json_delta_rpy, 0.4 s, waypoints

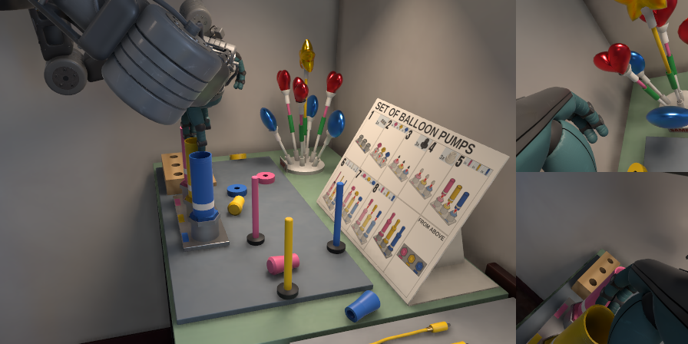R 330 28 963, 1 0 -100, -15 99 0, 54, tips 15 12 124, 24 82 125, 6 81 126, -10 40 66. L 477 350 1014, 0 -1 -100, -81 -58 0, 56, tips 15 -11 125, 23 -82 126, 6 -83 125, -10 -40 66. Base. Camera 209 -912 1285, 25 89 -38, 96 -27 -1

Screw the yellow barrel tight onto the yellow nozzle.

{"right": {"position": {"x": -1.3, "y": 0.8, "z": 0.0}, "rotation": {"roll": -0.3, "pitch": 0.8, "yaw": 48.9}, "thumb": {"thumb_x": 0.0, "thumb_y": 0.1, "thumb_z": 0.0}, "index": {"index_x": 0.0, "index_y": 0.3, "index_z": 0.0}, "ring": {"ring_x": 0.0, "ring_y": 0.0, "ring_z": -0.6}}, "left": {"position": {"x": -0.3, "y": 0.4, "z": 0.1}, "thumb": {"thumb_x": -0.1, "thumb_y": -0.1, "thumb_z": 0.0}, "index": {"index_x": 0.0, "index_y": 0.2, "index_z": 0.0}, "middle": {"middle_x": 0.0, "middle_y": -0.4, "middle_z": 0.0}, "ring": {"ring_x": 0.0, "ring_y": 0.0, "ring_z": -0.5}}}
